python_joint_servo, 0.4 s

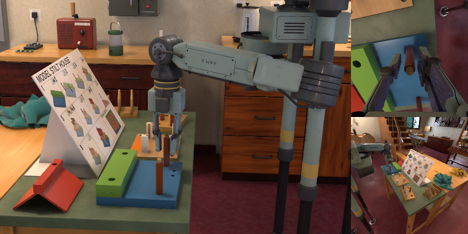R joints -103 97 76 135 76 95 72, 497 190 81, 0 0 -100, -96 26 0, 30. Torso joints 618. Base. Camera 485 1316 510, -1 -95 -30, -100 1 1
arm.servo_j([-1.802, 1.687, 1.331, 2.352, 1.321, 1.657, 1.264])
arm.gripper.move(0.030)
torso.move(0.618)
base.move(0.000, 0.000, 0.000)

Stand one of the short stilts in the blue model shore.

arm.servo_j([-1.778, 1.769, 1.170, 2.300, 1.156, 1.725, 1.240])
arm.gripper.move(0.039)
